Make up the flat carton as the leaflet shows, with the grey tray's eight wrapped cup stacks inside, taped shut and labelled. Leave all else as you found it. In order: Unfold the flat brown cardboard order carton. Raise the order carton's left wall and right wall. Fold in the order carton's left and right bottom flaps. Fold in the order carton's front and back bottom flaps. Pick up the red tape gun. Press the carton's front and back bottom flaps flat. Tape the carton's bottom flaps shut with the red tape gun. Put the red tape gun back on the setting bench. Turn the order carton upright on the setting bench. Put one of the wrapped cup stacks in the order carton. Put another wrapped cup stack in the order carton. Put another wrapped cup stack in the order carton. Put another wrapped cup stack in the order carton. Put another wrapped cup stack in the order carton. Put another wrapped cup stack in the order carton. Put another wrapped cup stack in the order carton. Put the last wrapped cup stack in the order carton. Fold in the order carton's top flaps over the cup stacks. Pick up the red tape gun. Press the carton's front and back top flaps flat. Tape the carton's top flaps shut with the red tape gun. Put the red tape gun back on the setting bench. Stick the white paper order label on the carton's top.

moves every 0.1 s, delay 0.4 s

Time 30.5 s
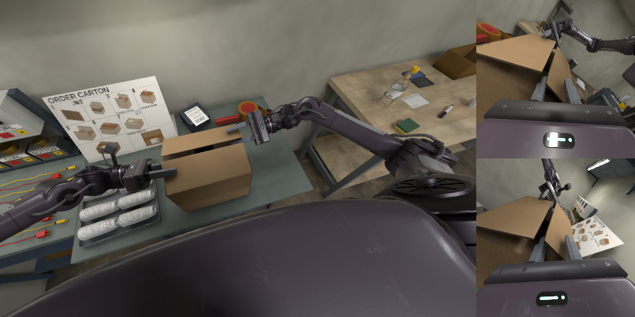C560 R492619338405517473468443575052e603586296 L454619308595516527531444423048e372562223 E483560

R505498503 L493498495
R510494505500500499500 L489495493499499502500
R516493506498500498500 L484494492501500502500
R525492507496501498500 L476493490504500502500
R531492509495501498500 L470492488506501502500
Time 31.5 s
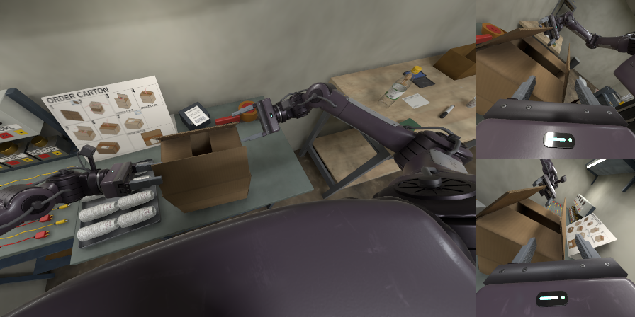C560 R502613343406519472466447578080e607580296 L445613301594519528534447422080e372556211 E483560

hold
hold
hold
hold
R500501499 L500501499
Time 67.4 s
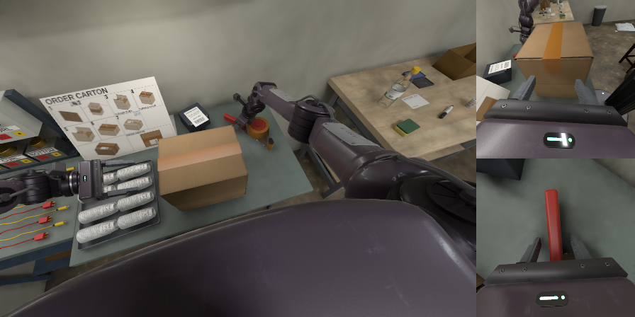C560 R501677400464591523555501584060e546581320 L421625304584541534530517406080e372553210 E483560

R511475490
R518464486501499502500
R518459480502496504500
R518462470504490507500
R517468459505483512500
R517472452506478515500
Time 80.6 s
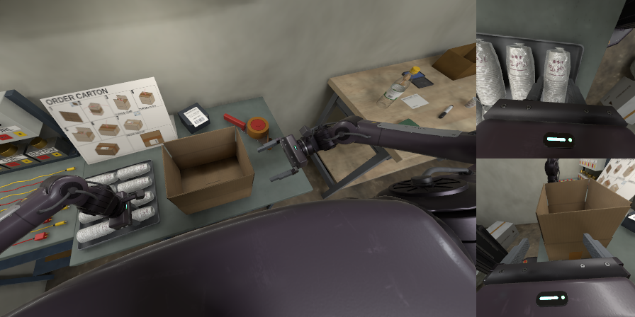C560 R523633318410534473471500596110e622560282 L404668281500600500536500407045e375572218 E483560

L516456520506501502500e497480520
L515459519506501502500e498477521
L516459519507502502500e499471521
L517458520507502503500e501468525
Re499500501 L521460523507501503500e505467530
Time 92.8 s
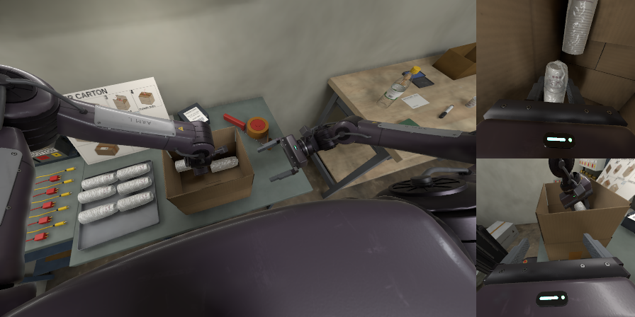C560 R523633318410534473471500596110e621559282 L458660332474588539526545415043e422551290 E483560

hold
L499500498
hold
hold
hold
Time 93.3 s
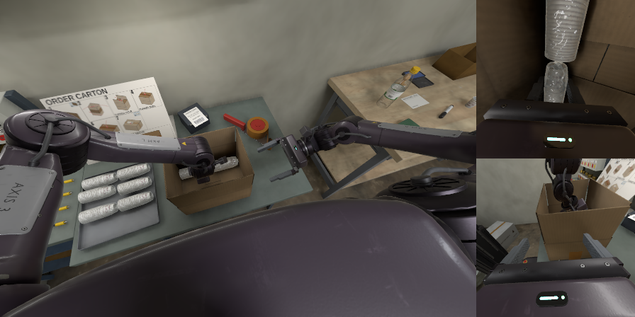C560 R523633318410534473471500596110e621560282 L457672332474588539526545415044e422560289 E483560

hold
hold
hold
hold
L499499498
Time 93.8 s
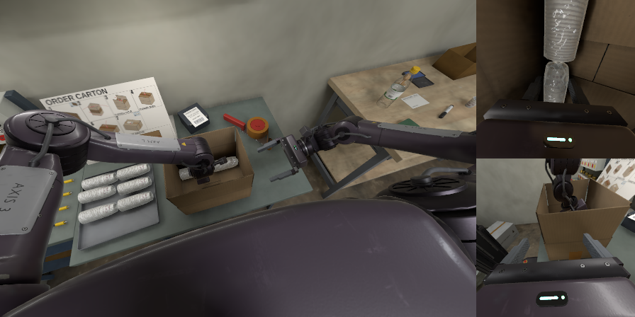C560 R523633318410534473471500596110e621560282 L457673332474588539526545415054e422560289 E483560

L498499498
hold
hold
hold
L503486494500500500508
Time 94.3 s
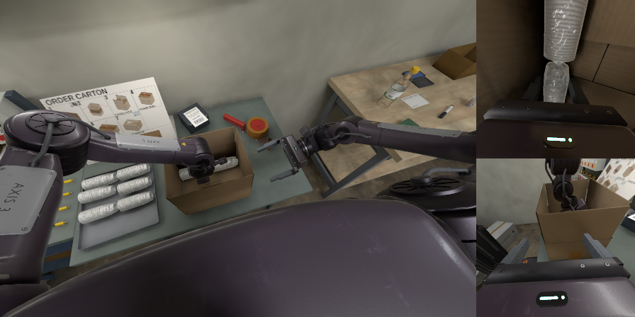C560 R523633318410534473471500596110e621560282 L457672332474588539526545415054e421560289 E483560

L505471490
L503456493
L500445496e490467499
L495441498498500500500e488462495
L491441498496500499500e485459491
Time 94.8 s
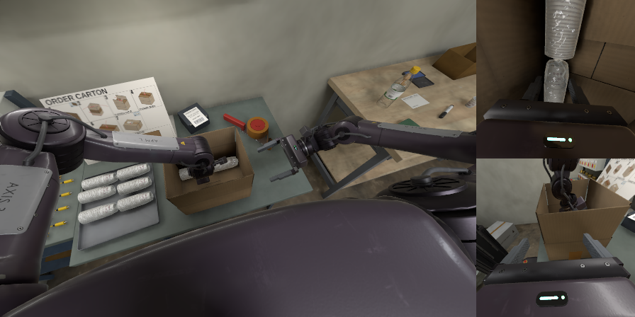C560 R523633318410534473471501596110e621560282 L458666330474588539526545415054e420557288 E483560

L484442495492500498500e482452485
L478444492488500497500e480450479
L472453486488500496500e477458473
L468462482490500495500e474467469
L462477474493500495500e466481464
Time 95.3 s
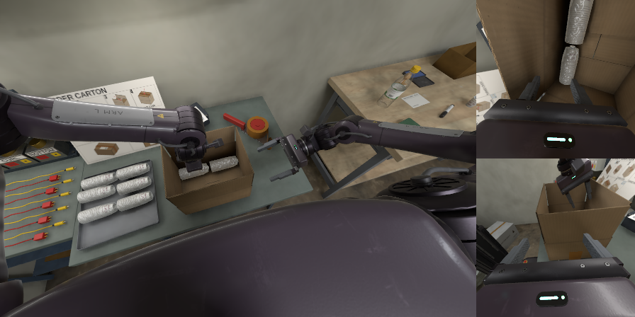C560 R523633318410534473471500596110e621560282 L455635328476591533526539412062e411535284 E483560

L457492468496500495500e458496458
L454506466497500495500e458508456
L454515469497500495500e463514457
L457526475496500496500
L460535480495500496500e475531471
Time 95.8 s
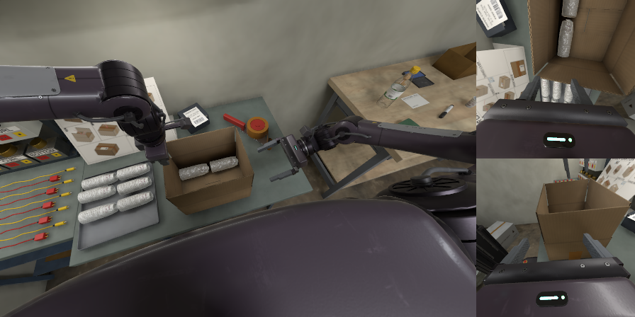C560 R523633318410534473471500596110e621560282 L436619317484597519529523407062e393520264 E483560

L460540483495500496500e479540474
L460543484494499496500e483537476
L460543484494499496500e489535481
L462542484495500496500e493528485
L467536486495500497500
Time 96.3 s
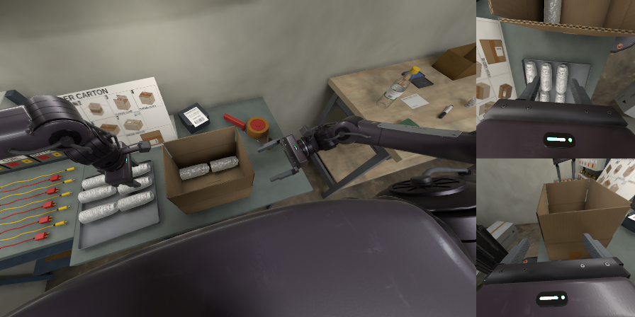C560 R523633318410534473471501596110e622560282 L413634304493599511530512405062e377535244 E483560

L475526490497500498500
L487513495499500499500
L497504497
hold
L501499499
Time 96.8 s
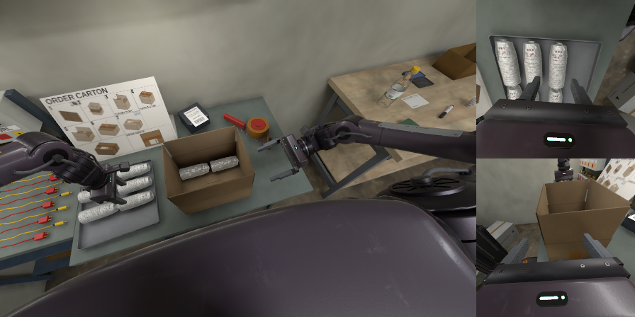C560 R524632318410534473471500596110e622559282 L395654298499600501531501405062e374546237 E483560

hold
hold
L500499500
hold
L501499500
hold
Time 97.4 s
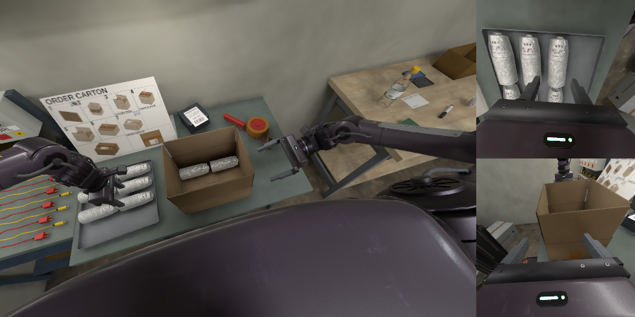C560 R523632318410534473471500596110e622560282 L393656297500600500531500405062e373547237 E483560

hold
hold
L506511500
L511523501
L510529501499501499500e505518514
L506529500500501500497
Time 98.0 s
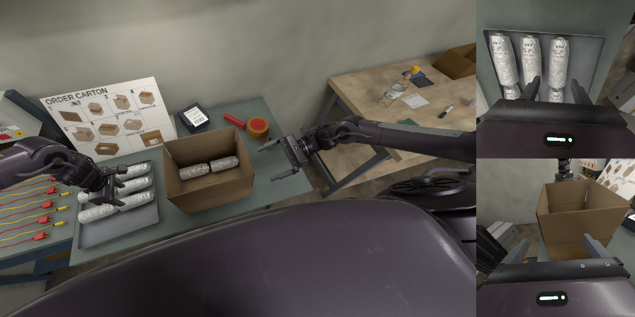C560 R523632318410534473471500596110e622560282 L393656297500600500531501405062e373547237 E483560

L503526499
L501519498
L500509498
L500502499500500500497
hold
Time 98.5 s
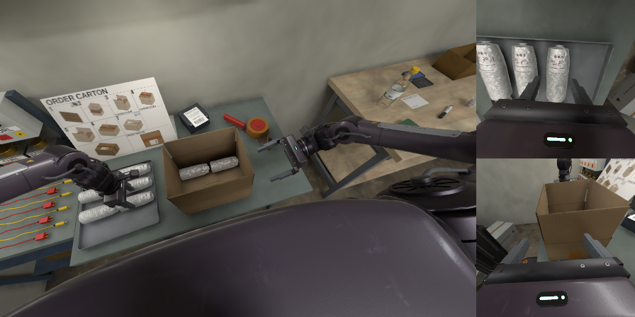C560 R523633318410534473471500596110e622560282 L398670298500600500530500405062e376556243 E483560

L500499499500500500497
hold
L500500499500500500497
hold
L500499499500500499497
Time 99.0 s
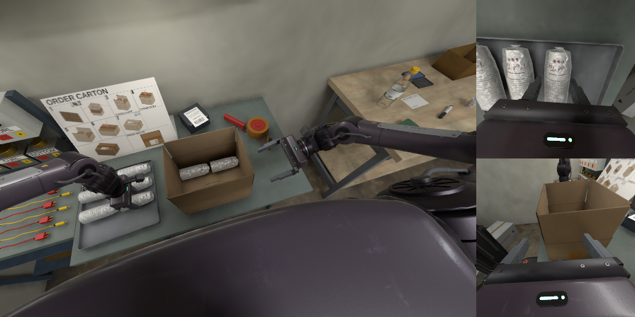C560 R523633318410534473471500596110e622560282 L398674298500600500530500405053e376557244 E483560

hold
L500499499501500500497
hold
hold
L501488499500500500497
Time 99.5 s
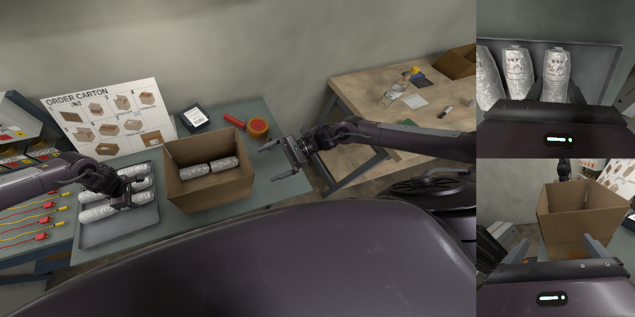C560 R523633318410534473471500596110e622560282 L398674298501600500530500405047e376557244 E483560

L502474500
L503462501
L506455501501500501497
L513449504504500502500e496482491
L521446507506500502500e498480491
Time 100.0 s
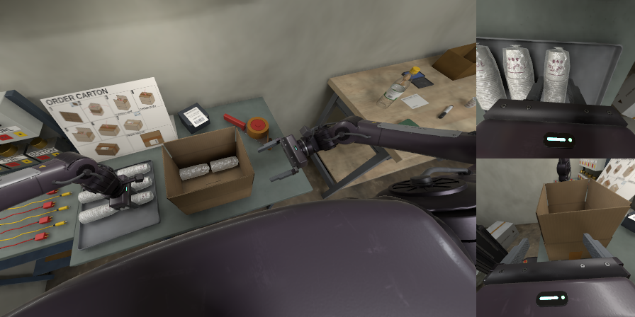C560 R523633318410534473471500596110e622560282 L398670298500600500530500405044e375555242 E483560

L525445507507500502500e499483494
L527445508508501502500e500485497
L528446509508501503500e502483504
L530450510508500503500e506477513
L536461511506500502500e511473524
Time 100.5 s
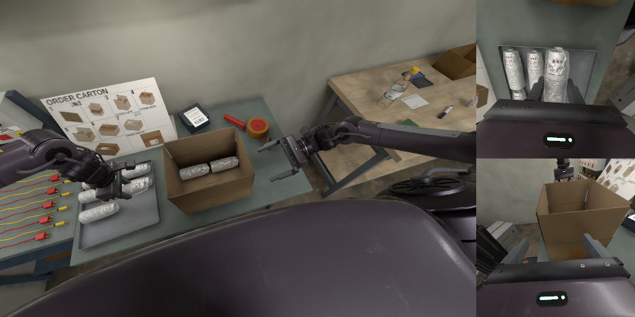C560 R523633318410534473471501596110e622560282 L405643301498600508530508405043e373545235 E483560

L543472513504501501500e518468535
L551485516e525472546
L556494517501500500500e535473552
L559498517e541478552
L558499517e544488549
